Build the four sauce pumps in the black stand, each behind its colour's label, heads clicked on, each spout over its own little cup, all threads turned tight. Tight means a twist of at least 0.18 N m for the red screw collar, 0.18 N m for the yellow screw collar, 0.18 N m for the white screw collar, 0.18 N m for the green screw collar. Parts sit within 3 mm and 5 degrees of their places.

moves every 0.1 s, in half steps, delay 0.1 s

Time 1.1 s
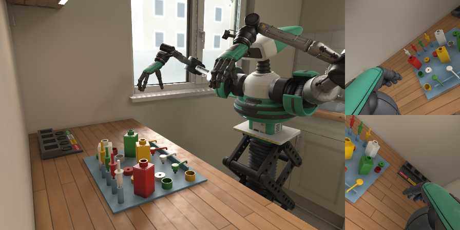C514 R470541549500600500419500442096t515488623i521606624m504606625r487607622l472604602e529517635 L541522452500600500581500559096t515512623i521394624m504394625r487393622l472396602e627508425

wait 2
R500502500e500494503 L500502500e503494500
Re502486504 Le507488500
Re504478505 Le510480500
Re504476505 Le510480500
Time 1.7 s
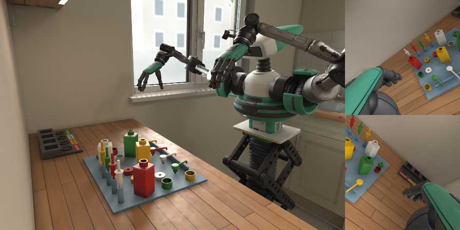C514 R470541549500600500419500442096t515488623i521606624m504606625r487607622l472604602e529515636 L541522452500600500581500558096t515512623i521394624m504394625r487393622l472396602e628506425

Re504472505 Le513476499
Re502472507 Le513476499
Re502472507 Le513474499
Re502474504 L500500500e510476500
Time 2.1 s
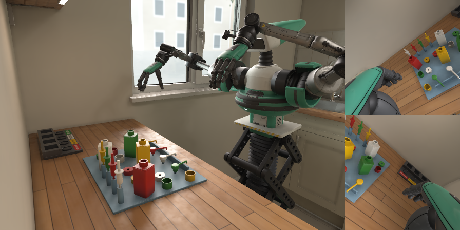C514 R470541549500600500419500442096t515488623i521606624m504606625r487607622l472604602e530509637 L541522452500600500581500559096t515512623i521394624m504394625r487393622l472396602e630501425

R500500500e502478504 L502500501e507482500
Re502484501 Le506486499
R500498500 L500498500
hold
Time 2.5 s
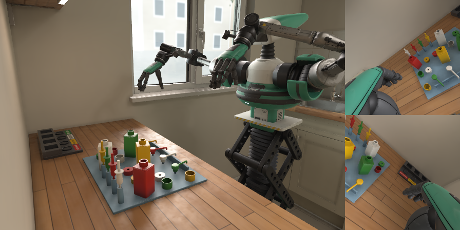C514 R470541549500600500419500442096t515488623i521606624m504606625r487607622l472604602e530504637 L541522452500600500581500559096t515512623i521394624m504394625r487393622l472396602e632497425

hold
hold
hold
hold
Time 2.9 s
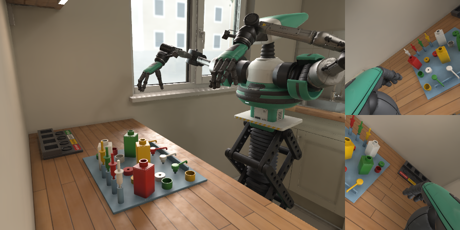C514 R470541549500600500419500442096t515488623i521606624m504606625r487607622l472604602e530504638 L541522452500600500581500559096t515512623i521394624m504394625r487393622l472396602e632497425

Rr500499500
Ri501500500m501500500r500480501l501492504
Ri502500500m502500500r501448487l503463506
Ri502500500r502438457l507439486
Rr502459447l506447460
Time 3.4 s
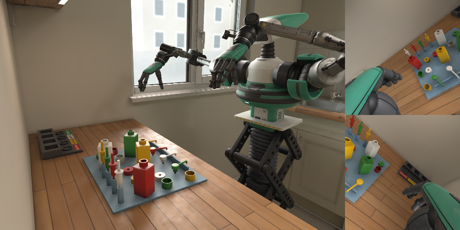C514 R470541549500600500419500442096t515488623i523605624m505606625r488567616l474579609e530504638 L541522452500600500581500559096t515512623i521394624m504394625r487393622l472396602e632497425

Rr502487462l504474456
Rr501499488l500497475
Rr500500498l500500492 L500500500
Rt500502501i500494501m500497500r500500497l500501495 L503500500500502500500
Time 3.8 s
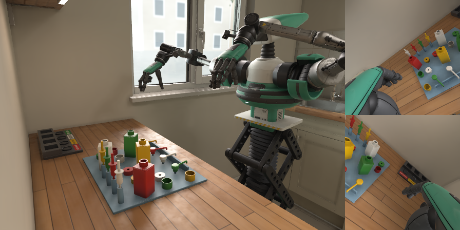C514 R470541549500600500419500442096t515488623i523606624m506606625r490540570l478539564e530504638 L541522452500600500581500559096t515512623i521394624m504394625r487393622l472396602e632496425

Rt500508501i500489501m500492500 L518500499500512500500
Rt500511501i501486501m500488500 L536498499500524500500
Rt500512501i501488500m500488500 L547498497500530500500
Rt500512500i500489500m500488500 L551498498500530500500
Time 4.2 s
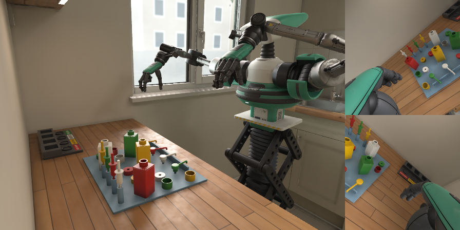C514 R470541549500600500419500442082t515497624i524592626m506596625r490540566l478539560e530504638 L546522452500600500588500548096t515512623i521394624m504394625r487393622l472396602e637499424

Rt500512500i500489500m501488500 L550498499500532500500
Rt500512500i500495500m501488500 L548500498500532500500
Rt500505500i500495500m500495500 L550500497501532498500
Rt500504500i500497500m500495500 L551498498501534498500
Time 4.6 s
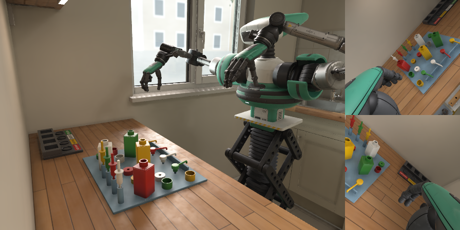C514 R470541549500600500419500442055t515512625i524581626m507581625r490540566l478539560e530504638 L557522452500600499596501526096t515512623i521394624m504394625r487393622l472396602e650504423

Rt500503500 L553498499500534500500
Rt500499500m500499500 L554498497500534500500
Rt500508499i500495499m500496499r500500499l501500499 L551500498501534498500
Rt500502500i500499500m500499500l501500500 L551500498501534498500
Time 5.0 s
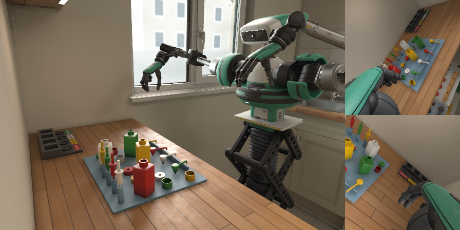C514 R470541549500600500419500442050t515513625i524578626m506579625r490540566l478539560e530504638 L568522452499600499600501501096t515512623i521394624m504394625r487393622l472396602e662510424

Rt500506500i500497500m500496500l500500499 L550498497501534498500
Rt500498500i500502500m500501500l500499500 L550498497501534498500
L550500497501532498500
Rm500502500r500500501 L548500498501530498500
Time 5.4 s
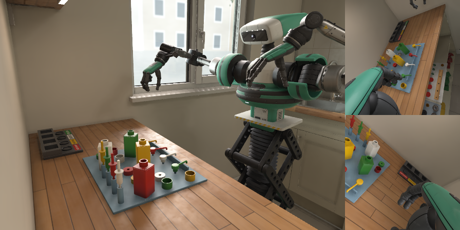C514 R470541549500600500419500442044t515518624i524576625m506576625r490540565l479539559e530504638 L579522451500600500597500475096t515512623i521394624m504394625r487393622l472396602e672514427

L546500499500530500500
Rl500501500 L541498498500528500500
L526498499501516498500
hold
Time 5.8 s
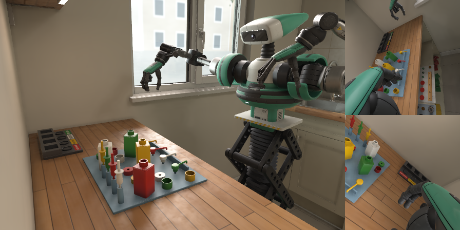C514 R470541549500600500419500442047t515516624i524578625m506578625r490540566l479539560e530504638 L589522451499600500590501455096t515512623i521394624m504394625r487393622l472396602e679517431

hold
L498500499
L500500500500500500500
hold
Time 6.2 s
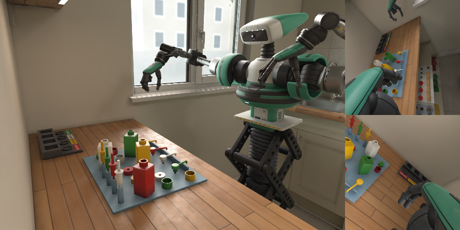C514 R470541549500600500419500442047t515516624i524578625m506578625r490540566l478539560e530504638 L589522451500600500589500455096t515512623i521394624m504394625r487393622l472396602e679517431

R499498504
R499498509502502501500e505498504
R499498512502504501500e508494506
R499494514502504501500e508496506
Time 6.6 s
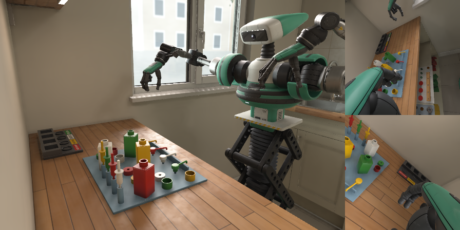C514 R470541550500600501418500442047t515516624i524578625m506578625r490540566l478539560e531505638 L589522451500600500589500455096t515512623i521394624m504394625r487393622l472396602e680517431

R499494519502506501500e510498507
R498496523502506501500e511502508
R498496526502508501500e512506511
R500496527503508502500e513506512
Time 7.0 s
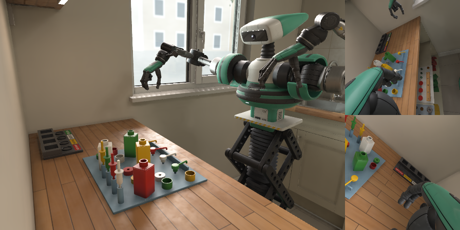C514 R470540555499600502416500446047t515516624i524578625m506578625r490540566l478539560e533504640 L589522451500600500589500455096t515512623i521394624m504394625r487393622l472396602e680517431

R500496530503508502500e515506513
R502498531502508501500e513508509
R502496528500510500500e513510512
R502498528500510500500e512514511
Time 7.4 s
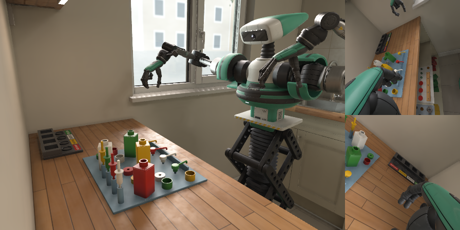C514 R470539561498600503413499452047t515516624i524578625m506578625r490540566l478539560e536506642 L589522451500600500589500455096t515512623i521394624m504394625r487393622l472396602e680517431

R503498527502508501500e512516511
R506502526501508498500e510518510
R505502524501508498500e509518509
R505502521500508500500e509520509
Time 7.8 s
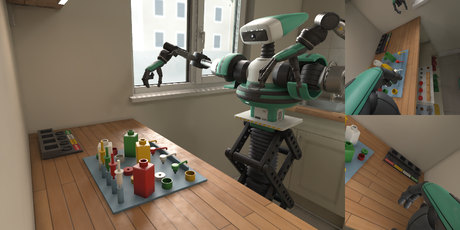C514 R470539567498600503409500458047t515516624i524578625m506578625r490540566l478539560e539509645 L589522451500600500589500455096t515512623i521394624m504394625r487393622l472396602e680517431

R504504518498508499500e507522508
R505502514498506499500e505520506
R506504512498504499500e505522506
R506504509498504499500e502522504
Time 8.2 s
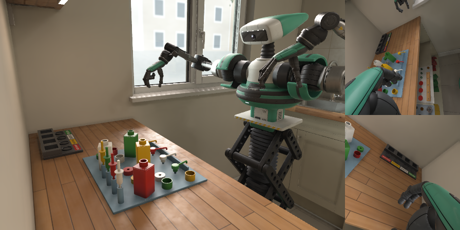C514 R471540570499600502407499462047t515516624i524578625m506578625r490540566l478539560e541513647 L589522451500600500589500455096t515512623i521394624m504394625r487393622l472396602e679517431

R506504505498504499500e502518504
R506504502e498512499
R505502504500502497500e498510499
R503502502e497514500
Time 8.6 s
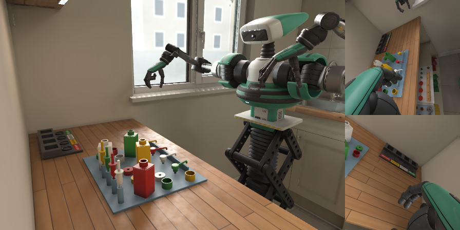C514 R473541571499600501407500464047t515516624i524578625m506578625r490540566l478539560e542517648 L589522451500600500589500455096t515512623i521394624m504394625r487393622l472396602e680517431

R503502500500502500500e497514500
hold
hold
R502500501498500499500
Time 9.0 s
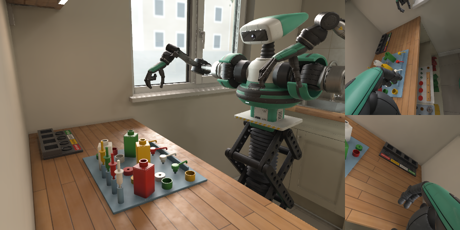C514 R473541571500600501406500465047t515516624i524578625m506578625r490540566l478539560e541519647 L589522451500600500589500455096t515512623i521394624m504394625r487393622l472396602e680517431

hold
R500500500
hold
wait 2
B499497505
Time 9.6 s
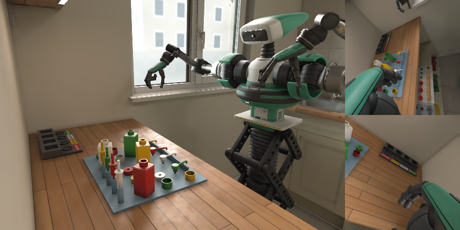C514 R473542571500600500406500465047t515516624i524578625m506578625r490540566l478539560e541519648 L589522451500600500589500455096t515512623i521394624m504394625r487393622l472396602e680517431

B498493513
B497489521
B496484529
B495480538
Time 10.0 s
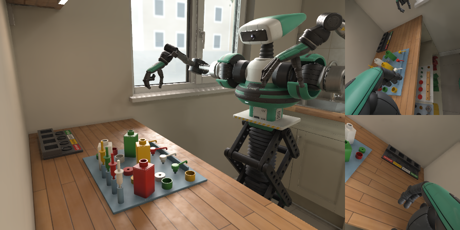C514 R471541568500600500408500461047t515516624i524578625m506578625r490540566l478539560e537519648 L592522453500600501591501459096t515512623i521394624m504394625r487393622l472396602e683517436

B495476545
B494472552
B493468559
B492465565
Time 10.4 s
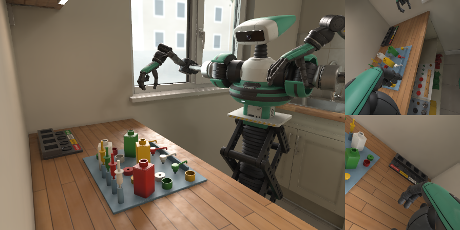C514 R464541557500600500415500448047t515516624i524578625m506578625r490540566l478539560e519519646 L601522461500600501596501473096t515512623i521394624m504394625r487393622l472396602e692517456

B492462569
B492460574
B492458578
B491457580
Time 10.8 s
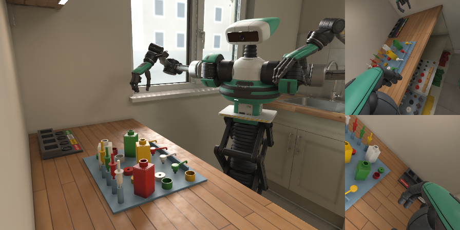C514 R457541540500600500428500431047t515516624i524578625m506578625r490540566l478539560e493519639 L611522476499600500600501494096t515512623i521394624m504394625r487393622l472396602e701517488

B491456581
B491455583
B491455583
B491456581
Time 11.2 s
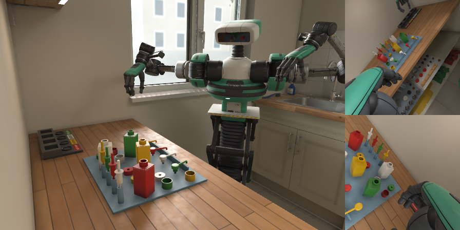C514 R454541519500600500447500415047t515516624i524578625m506578625r490540566l478539560e464519623 L619522494499600500598501519096t515512623i521394624m504394625r487393622l472396602e703517528

B491457579
B492458577
B492460573
B492463569
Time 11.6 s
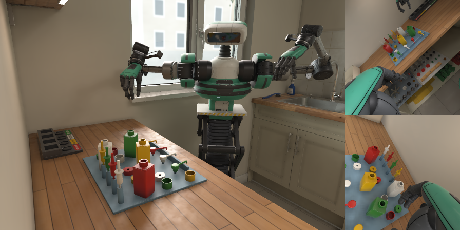C514 R455541498500600500468500405047t515516624i524578625m506578625r490540566l478539560e441519602 L621522513499600500591501541096t515512623i521394624m504394625r487393622l472396602e695517567

B492466563
B493469557
B494473551
B495477544
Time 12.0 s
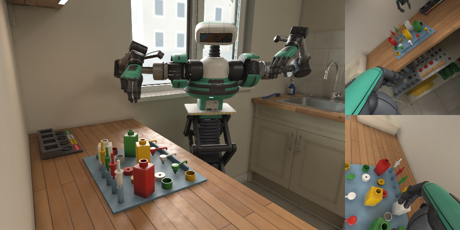C514 R460541483500600500486500401047t515516624i524578625m506578625r490540566l478539560e426519581 L620522528500600500582500557096t515512623i521394624m504394625r487393622l472396602e683517596

B495481535
B496485527
B498490519
B499494511
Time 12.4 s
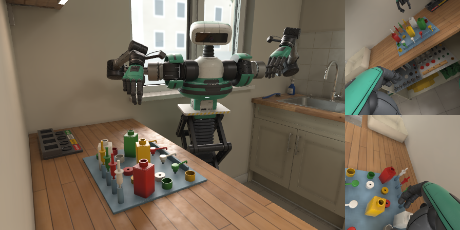C514 R463542475500600500496500400047t515516624i524578625m506578625r490540566l478539560e420519568 L619522536500600500576500565096t515512623i521394624m504394625r487393622l472396602e673517611

hold
hold
hold
hold
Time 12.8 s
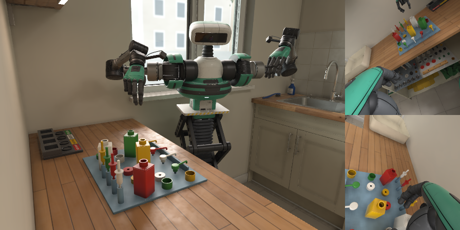C514 R464542474500600500497500400047t515516624i524578625m506578625r490540566l478539560e419519566 L619522536500600500575500566096t515512623i521394624m504394625r487393622l472396602e671517613

hold
hold
hold
hold
R519492484500502500500
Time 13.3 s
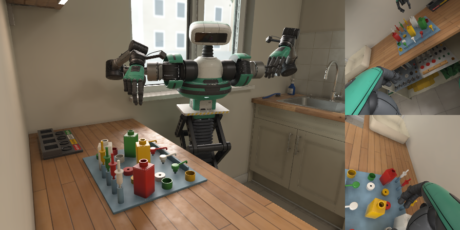C514 R464542474500600500497500400047t515516624i524578625m506578625r490540566l478539560e419519566 L619522536500600500575500566096t515512623i521394624m504394625r487393622l472396602e671517613

R539490467500504500500
R557510450500508500500
R567538442500512500500
R568554441500516500500
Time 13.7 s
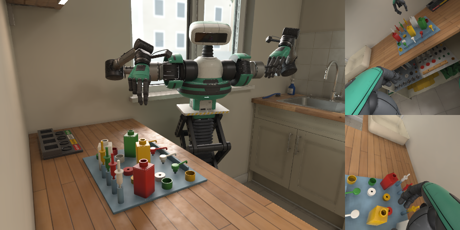C514 R471541468500600500494500400047t515516624i524578625m506578625r490540566l478539560e421519555 L619522537500600500575500566096t515512623i521394624m504394625r487393622l472396602e671517613

R566560444499518502500
R563564447499518502500
R562566449499520502500
R561568448497520500500
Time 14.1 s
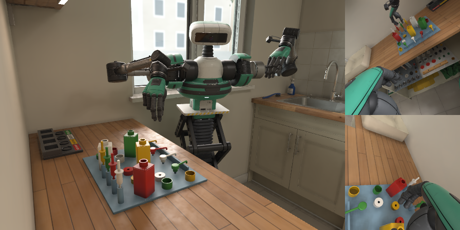C514 R486554455500600501482501402047t515516624i524578625m506578625r490540566l478539560e428521537 L619522536500600500575500566096t515512623i521394624m504394625r487393622l472396602e671517613

R561572448498518499500e554518433
R558574451500518500500e559518436
R554574453499518502500e562524442
R552578456497518500500e561528450
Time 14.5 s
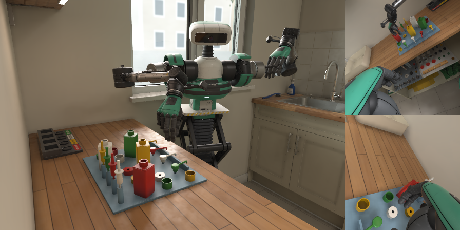C514 R499569444500600501468501405047t515516624i524578625m506578625r490540566l478539560e440525523 L619522536500600500575500566096t515512623i521394624m504394625r487393622l472396602e671517613

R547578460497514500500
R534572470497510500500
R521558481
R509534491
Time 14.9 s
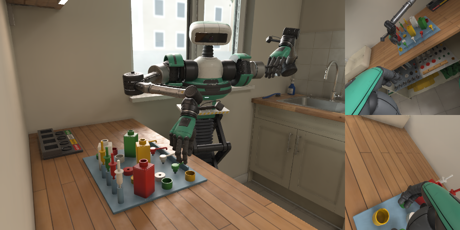C514 R509585436500600501458500409047t515516624i524578625m506578625r490540566l478539560e453532513 L619522536500600500575500566096t515512623i521394624m504394625r487393622l472396602e671517613

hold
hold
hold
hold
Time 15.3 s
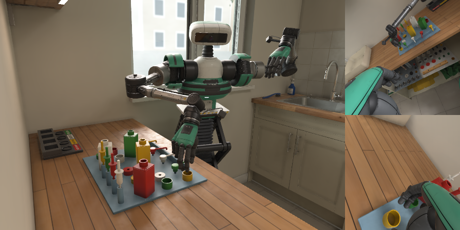C514 R510590435500600500458500409047t515516624i524578625m506578625r490540566l478539560e454533513 L619522537500600500575500566096t515512623i521394624m504394625r487393622l472396602e671517613

R496496499500510500500
R488496499500520500500
R487498501500526500500
R489504502500530500500
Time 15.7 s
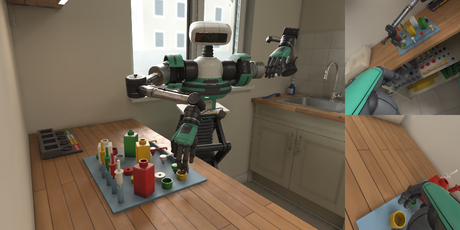C514 R509589435500600500451500413047t515516624i524578625m506578625r490540566l478539560e455533512 L619522536500600500575500566096t515512623i521394624m504394625r487393622l472396602e671517613

R489506502500534500500
R490508500500534500500
R492510501502534501500e523498489
R492512501502532501500
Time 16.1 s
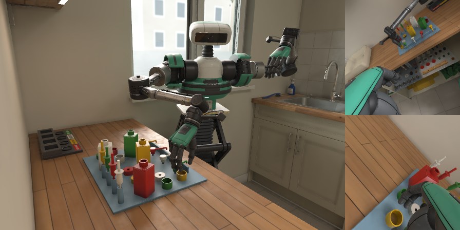C514 R506590435500600500432500427047t515516624i524578625m506578625r490540566l478539560e459535510 L619522537500600500575500566096t515512623i521394624m504394625r487393622l472396602e671517613

R493512500500526500500
R494516501500518500500
R496524502
R499532502500502500500
